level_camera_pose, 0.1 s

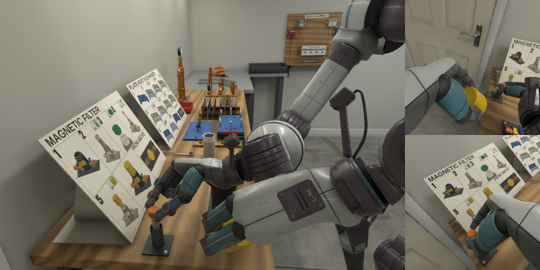R -108 351 447, -70 56 -44, -53 0 85, 12, tips 22 36 153, 23 81 155, 9 56 79. L 42 279 313, -29 77 57, 89 0 45, 50, tips 21 -23 153, 30 -92 154, 6 -94 154. Base. Camera 457, -1 39 92, 100 3 0
R473588362430556456447500585012t500500500i500500500m500500500 L511570328471577557589500545050t500500500i500500500m500500500 B500500500

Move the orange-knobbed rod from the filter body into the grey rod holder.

R473588362430556456447500585016t500496500i499504500m500500501 L511570328471577557589500545035t501481497i499511498m501508498
